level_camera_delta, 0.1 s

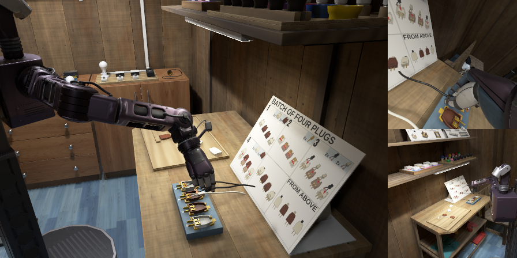R 38 487 662, 24 97 7, 33 -1 -95, 0, tips 13 31 105, 13 49 106, 6 37 57, -8 35 50, -18 34 45. Base. Camera 587, -1 42 91, 100 2 0

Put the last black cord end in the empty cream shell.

R504514459502515498500t501506499i501493498m500500500r500501500l500500500 B500500500
